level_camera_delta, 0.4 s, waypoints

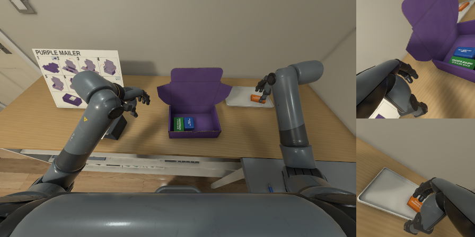R 426 431 455, -1 100 0, 26 1 96, 60, tips 17 9 124, 27 85 125, 6 85 125, -16 85 121. L -165 402 339, 0 100 3, -40 3 -92, 62, tips 17 -8 124, 27 -86 125, 6 -86 125, -16 -87 121. Base. Head 0 55. Camera 540, 0 82 57, 100 0 0

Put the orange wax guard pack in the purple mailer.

R564524558501506499501t500500500i500500500m500500500r500500500 L500500500500500500501t500500500i500500500m500501500r500500500 B500500500
